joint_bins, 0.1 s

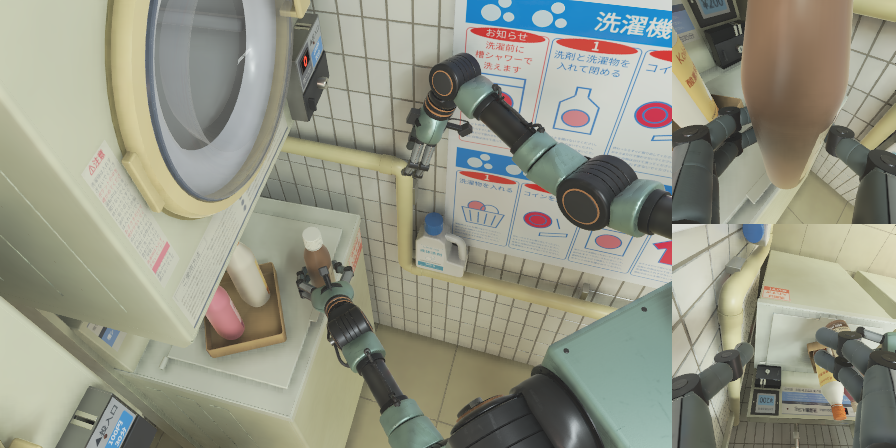R joints 63 -17 40 7 -90 -135, 702 10 1151, 17 30 -94, -87 49 0, 56, tips 0 -37 145, 12 36 146, -12 36 146. L joints 6 7 81 15 -24 77, 656 275 967, 89 -5 -45, -7 -100 -4, 48, tips 0 38 145, 12 -27 147, -12 -28 147. Torso joints 884. Camera -39 409 2141, 55 -16 -82, -43 -90 -12

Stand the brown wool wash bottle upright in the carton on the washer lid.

128 128 128 128 128 128 113 128 128 128 128 128 128 128 128 128 127 134 129 109 127 157 68 128 128 128 128 128 128 128 128 128 128
